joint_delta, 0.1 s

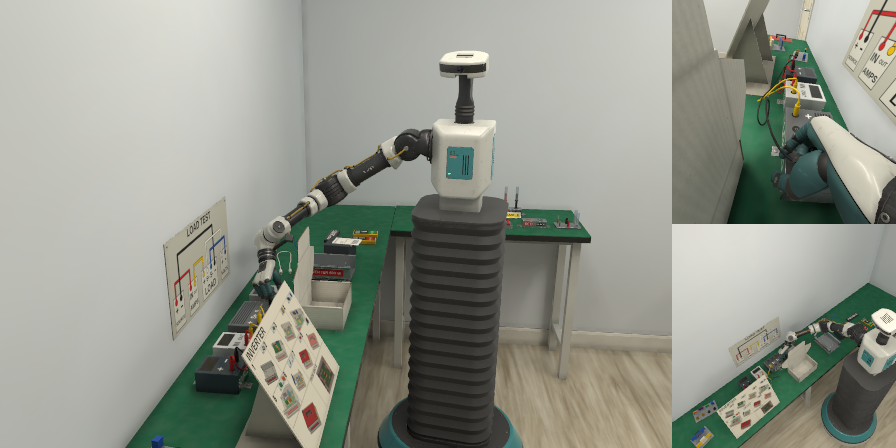R joints -2 58 69 102 -47 -23, 398 -532 81, 9 46 -88, 99 -13 3, 9, tips 15 29 124, 15 64 126, 6 43 75, -10 40 67, -21 39 59. Torso joints 451. Base. Camera 2124 216 920, -91 -29 -30, -30 95 -1

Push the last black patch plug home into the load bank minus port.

R494529506529490507501t500500499i499500500m500503503r500500502l499500500 B500500500
